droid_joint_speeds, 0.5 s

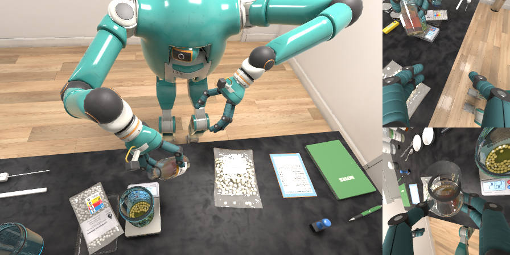R joints 84 46 -18 89 -103 94 -33, 621 -112 167, 22 53 -81, -11 -82 -57, 46, tips 0 -32 145, 12 30 146, -12 31 147. L joints -46 142 80 122 -82 30 -82, 452 19 156, 24 -64 -73, -94 -35 0, 88, tips 0 53 146, 12 -52 147, -12 -52 147. Torso joints 361. Camera 878 -119 683, -59 12 -80, 13 99 6

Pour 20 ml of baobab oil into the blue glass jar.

[-0.05, 0.07, -0.19, 0.42, -0.32, -0.11, -0.18, 0.75, 0.000, 0.000, 0.000, 0.000, 0.000, 0.000, 0.000, 0.000, 0.000, 0.00, 0.00, 0.00, 0.00, 0.00, 0.00, 0.00, 0.30, 0.000, 0.000, 0.000, 0.000, 0.000, 0.000, 0.000, 0.000, 0.000, 0.000]
